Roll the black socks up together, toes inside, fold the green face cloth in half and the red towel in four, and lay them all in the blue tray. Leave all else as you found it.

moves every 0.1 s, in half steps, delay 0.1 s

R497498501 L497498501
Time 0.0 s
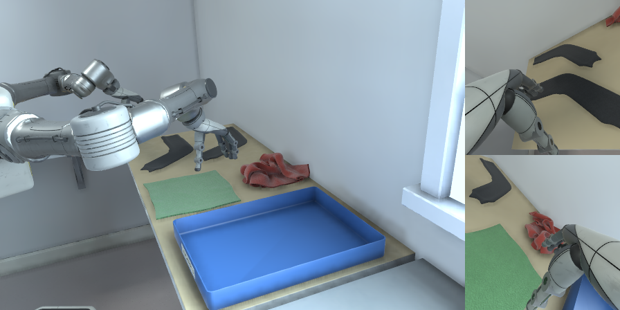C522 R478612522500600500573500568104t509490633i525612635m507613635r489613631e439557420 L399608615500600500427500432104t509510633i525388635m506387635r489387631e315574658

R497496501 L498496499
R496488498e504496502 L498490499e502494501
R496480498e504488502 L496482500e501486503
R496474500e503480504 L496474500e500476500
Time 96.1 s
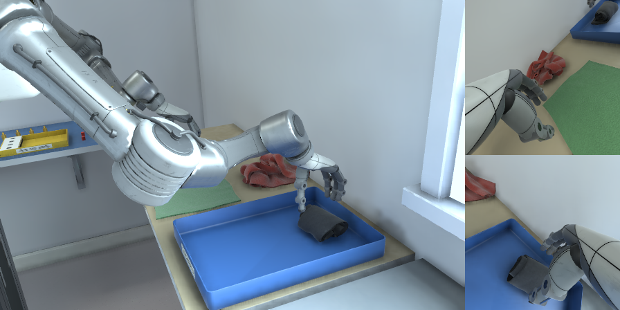C522 R542619469501600500583500555081t511502634i525599635m507600635r489600632e469556384 L451612557501600501401502485050t513483634i525416635m506416636r489416631e363537611

R412486552
R406492555500500500500e477530519
R406492555e478530523
R404492554500502500500e475534529
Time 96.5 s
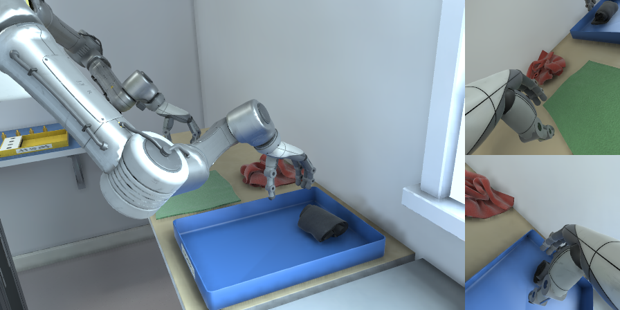C522 R524616479501600501584499555081t511502634i525599635m507600635r489600632e464562385 L451612557501600501401502485050t513483634i525416635m506416636r489416631e363537611

R407490553
R407494553 L498500499
R407498553500500500500 L498506499
R410508552 L499516497
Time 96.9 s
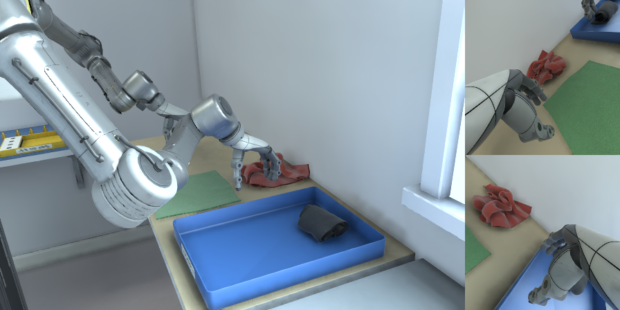C522 R504614491501600501584498554081t511502634i525599635m507600635r489600632e457570391 L451612557501600501401502485050t513483634i525416635m506416636r489416631e363537611

R410518550e467532545 L499524497
R412528551e464532546 L498532499
R413536549e458532545 L499538497
R420536543e457528541 L499538497
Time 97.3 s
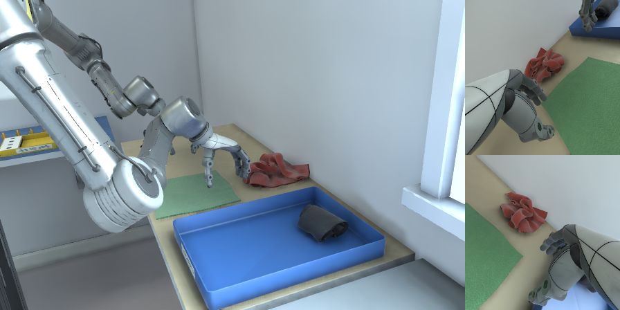C522 R485618502502600501584498554081t511502634i525599635m507600635r489600632e449577401 L451617557501600501401501485050t513483634i525416635m506416636r489416631e363540610

R430530538e463522537 L498532499
R447522528 L497524497
R465514518 L499514497
R482506506 L501504498
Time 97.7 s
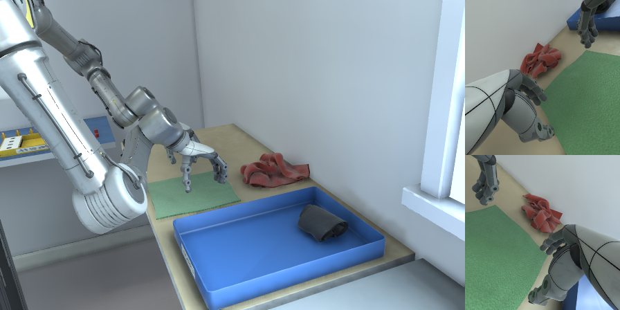C522 R470625511502600501584498554081t511502634i525599635m507600635r489600632e440583408 L451625557501600501401501485050t513483634i525416635m506416636r489416631e363544607

hold
hold
hold
hold
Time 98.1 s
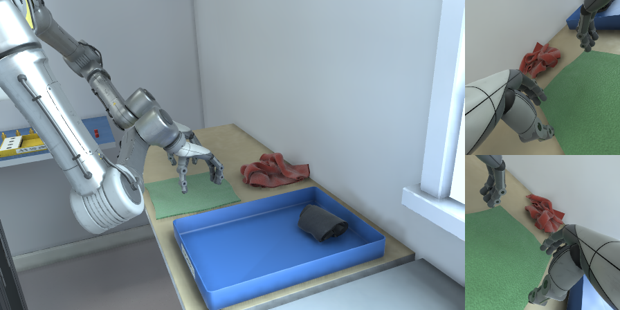C522 R468626512501600501584498554081t511502634i525599635m507600635r489600632e439583410 L451626557501600501401502485050t513483634i525416635m506416636r489416631e363545607

hold
hold
R502498496
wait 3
R499502497t500502500i500495500m500496500r500498500 L499502497
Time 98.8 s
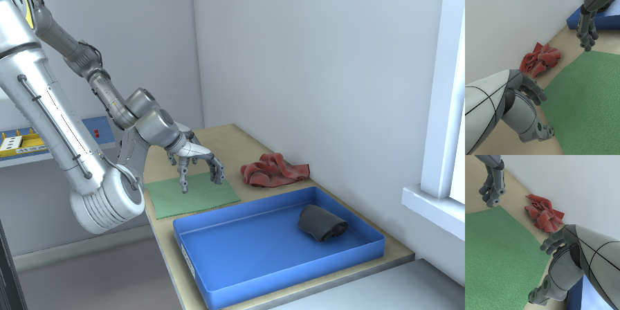C522 R468626512501600501584498554081t511502634i525599635m507600635r489600632e439583409 L451626557501600501401502485050t513483634i525416635m506416636r489416631e362545607

R499506497t501506500i500492500m500493500r500494500 L499506497
R499514497t501509500i500489500m500490500r500491500 L499512497
R499520497t502510500i500489500m500490500r500490500 L499518497
R499522497t502510500i500494500m500495500r500490500 L499524497
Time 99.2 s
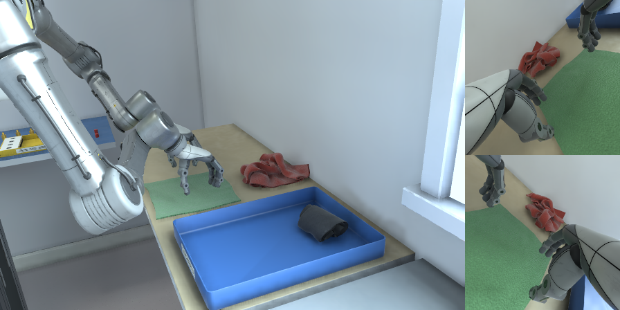C522 R468628512501600501584499554065t512509634i525589635m507591635r489593632e439583409 L451628557502600501401502485050t513483634i525416635m506416636r489416631e362546607

R501524498t501503500i500496500m500495500r500495500 L500526496e506512492
R502526496t500503500m500496500r500496500 L502524496
R502526496t500501500m500499500 L501524498
R501524498t500506500i499496500m500499500 L501524498
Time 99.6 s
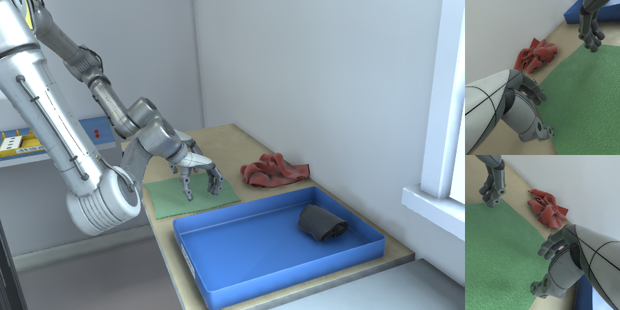C522 R468634512501600500584499554053t513516634i525584635m507585635r489585632e437584409 L451634557501600501401501485050t513483634i525416635m506416636r489416631e363548605

R501522498t500502500i500500501m500499500 L499522497
R499520497t500503500i500498500m500498500e504500502 L498520499
R499518497t500499500i500502500m500499500 L499518497
R499512497 L499512497
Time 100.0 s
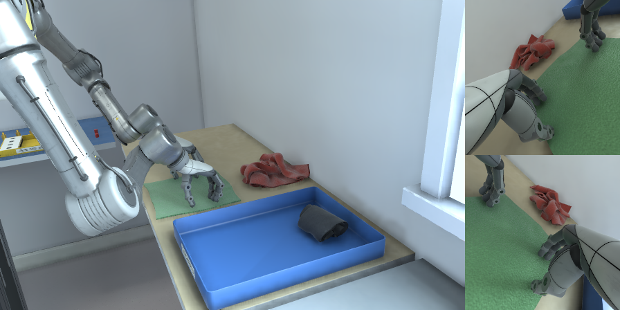C522 R469639512501600501584499554048t513519634i525582636m507584635r489584632e437584409 L451639557501600501401501485050t513483634i525416635m506416636r489416631e362552603

R499508497 L499508497
Lt500499500
L499508497
hold
